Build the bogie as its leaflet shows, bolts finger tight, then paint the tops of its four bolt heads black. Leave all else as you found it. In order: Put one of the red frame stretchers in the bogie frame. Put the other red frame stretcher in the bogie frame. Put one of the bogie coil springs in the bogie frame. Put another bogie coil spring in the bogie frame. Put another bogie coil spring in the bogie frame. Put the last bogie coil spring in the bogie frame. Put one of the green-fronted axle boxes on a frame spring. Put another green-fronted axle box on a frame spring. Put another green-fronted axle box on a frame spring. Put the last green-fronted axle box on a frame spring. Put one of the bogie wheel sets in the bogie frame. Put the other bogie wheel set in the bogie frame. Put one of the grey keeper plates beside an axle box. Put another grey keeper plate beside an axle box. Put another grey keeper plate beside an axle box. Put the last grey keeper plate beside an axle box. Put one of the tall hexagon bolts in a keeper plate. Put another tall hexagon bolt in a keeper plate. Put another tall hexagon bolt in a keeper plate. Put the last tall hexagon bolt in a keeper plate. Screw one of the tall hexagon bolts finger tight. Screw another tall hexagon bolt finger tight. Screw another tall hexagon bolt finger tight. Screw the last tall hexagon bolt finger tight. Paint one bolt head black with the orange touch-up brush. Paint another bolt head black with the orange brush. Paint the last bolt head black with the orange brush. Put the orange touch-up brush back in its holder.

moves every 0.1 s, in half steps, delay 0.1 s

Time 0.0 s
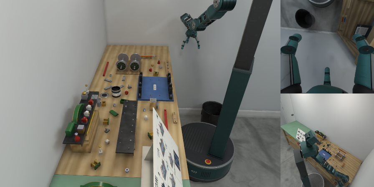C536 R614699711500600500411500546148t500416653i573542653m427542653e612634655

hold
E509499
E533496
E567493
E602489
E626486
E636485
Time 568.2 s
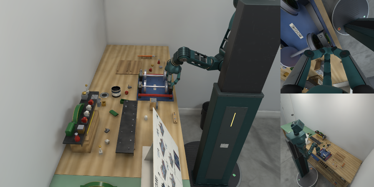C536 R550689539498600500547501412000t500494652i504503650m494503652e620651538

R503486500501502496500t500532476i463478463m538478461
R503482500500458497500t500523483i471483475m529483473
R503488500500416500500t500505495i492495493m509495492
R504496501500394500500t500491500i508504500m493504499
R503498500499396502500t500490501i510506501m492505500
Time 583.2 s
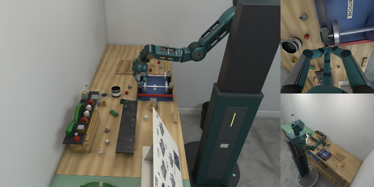C536 R502687539500600500574500432000t500492652i507504652m493504652e580633535

R487520497t500507496i490494494m510494493
R480520499t500519488i475485480m526485479
R473518506t500529478i463479463m537479463
R476508519t500532476i464479463m537478461
R492502530m537479462
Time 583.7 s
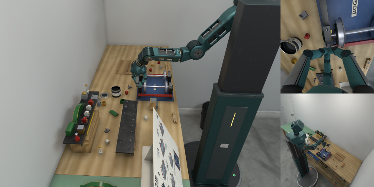C536 R498691539500600500574500432000t500494651i505503650m495503651e576629535

R511502530t500497502i503501503m499501502
R524502527t500500502i500500503m501500502
R525498514t500501501i499500502
R520484504t500510495i491495494m514492491
R515480486t500516490i483490487m522487484
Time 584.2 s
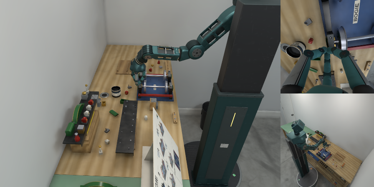C536 R499690544499600500574501432000t500491653i505503653m492505654e578631537

R513486469t500509495i490494493m513493492
R513502466t500503498i497498498m506497497
R507522480
R497528495t500503498
R487520497t500508496i489494493m512493492
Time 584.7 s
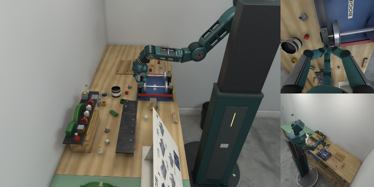C536 R502688539500600501574501432000t500493652i507504652m493504653e580633535

R479520500t500519488i474485479m527484477
R471518506t500529478i463478462m538478460
R476508519t500532476i463479462m539478459
R492504530
R511502530
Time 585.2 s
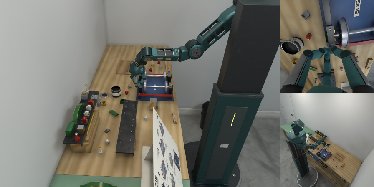C536 R497691539500600500574500432000t500494651i505503651m495503652e576629535

R524502527i463479463
R525496517
R519484506
R513478488t500526481i468482470m534481468
R515486468t500520487i474485479m527484477
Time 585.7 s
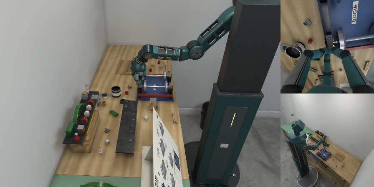C536 R500688544500600500574500432000t500494651i505503651m495503652e579632537

R512502465t500514491i481489486m520488484
R506522481t500508496i489494493m513493492
R495526496t500501499i498499499m504498498
R486518498t500500499i498499499m503498498
R479518500t500512493i483490488m519489486
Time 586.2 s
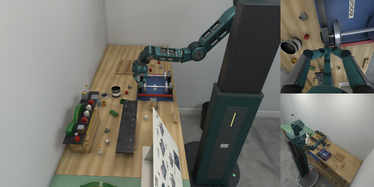C536 R501689539500600501574501432000t500494651i507504652m493504653e580632535

R472514508t500525483i469482472m532481470
R477502520t500531476i463479461m538478459
R493498529t500531477i464479462m538478460
R511500530i464479463
R523502525
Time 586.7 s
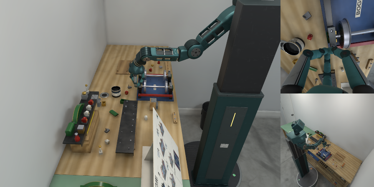C536 R497690541500600500574500432000t500494650i505503651m495503652e576629536

R524498518
R519484509
R518476489t500526482i469482471m533481469
R516482469t500520487i475485479m527484477
R513502466t500514492i482489487m520488485
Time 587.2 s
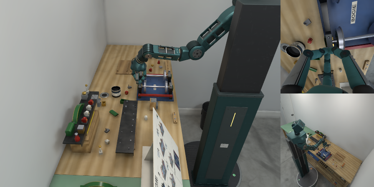C536 R500688543500600500574500432000t500494650i505503651m495503652e579632537

R504524480t500508496i490494493m512493492
R494528495t500501499i498499499m504498498
R484518497t500500499i499499499m503498498
R479516500t500505497i490494494m511494493
R474512509t500519489i475486481m526485479
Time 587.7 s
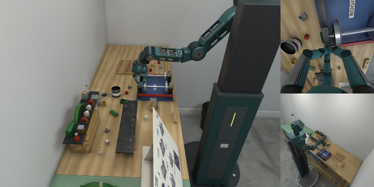C536 R501691538500600500574500432000t500492651i507504652m493504653e578631534

R477502523t500530478i464479464m537479462
R495502530t500531477i464479462m538478460
R509500532i464479463
R523502528m538478461
R524498518
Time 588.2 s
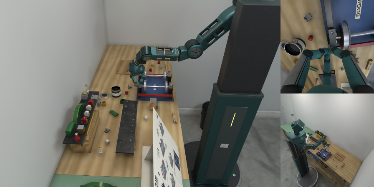C536 R497690542499600500574501432000t500494650i505503650m495503652e577630537

R520484507t500531478
R518478489t500526482i469482471m533481468
R515482468t500520487i475485479m527484477
R512502465t500514492i482489487m520488485
R504522480t500507496i490494493m512493492
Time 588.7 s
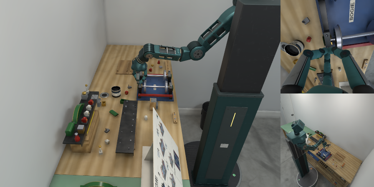C536 R501687541500600500574500432000t500494651i505503651m495503652e580632536

R494528495t500501499i498499499m504498498
R484518500t500500499i499499499m503498498
R479514503
R475502513t500513492i483490488m519489486
R483500522t500525483i469482472m532482470
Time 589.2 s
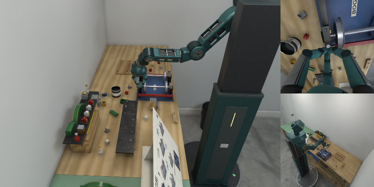C536 R499691538500600500574500432000t500492651i507504652m493504653e577630535

R494498532t500531477i463479462m538478460
R508502533i464479464
R519504527t500530478
R522500517
R522484511t500528480i467481468m535480465
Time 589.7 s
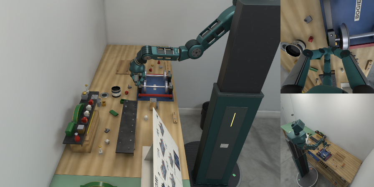C536 R497690542499600499574500432000t500494650i504503650m495503651e577630537

R522474508503486497500t500524482i471483472m532482469
R526474504501458498500t500510492i486492487m516491485
R518482497500434500500t500492500i505503499m496502498
R512490492500426500500t500486502i513507502m488507501
R502494491500442500500t500487503
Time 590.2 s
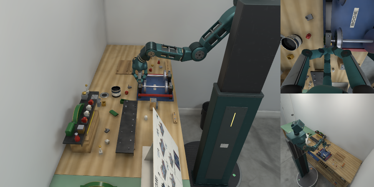C536 R502686543500600500591500459001t500490649i507504649m493504650e584636539

R498498496500468500500t500493502i508505503
Ri502501501m497502501
Rt500501500m500500501
R503498500
Rt500502500i499499500m501499500
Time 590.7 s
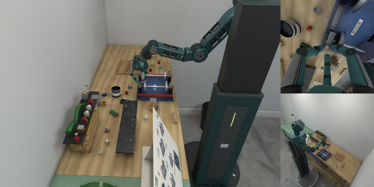C536 R502685542500600500598500478022t500481652i517510653m483510653e585637540

hold
Rm501499500
R500500500500506500500i498499500m502499500
R501504496500530500500t500503501i496498500m504498500
R499508489500556500500t500504501i495497500m505497500
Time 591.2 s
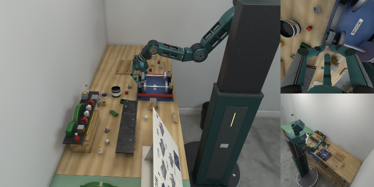C536 R502685542500600500597500475018t500482652i515509653m485509653e585636539

R496508486501570498500t500504500i495497500m505497500
R496508486501570498500t500506500i495497500m505497500
R497506492500546500500t500506500i495497500m505497500
R500506497t500505500i495497500m505497500
R501516498t500506500i495497500m505497500
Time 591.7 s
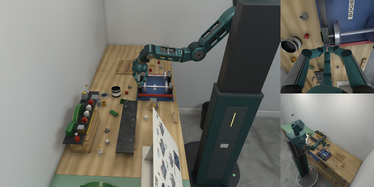C536 R501687539500600500573500432002t500490653i508505653m492505653e580632535

R501526498500500500500t500505497i494496496m507496496
R494524498t500509496i489494494m512493493
R484524497t500520488i476486482m525486481
R476520503t500530479i465480468m536479466
R476508516t500531477i464479464m537479463
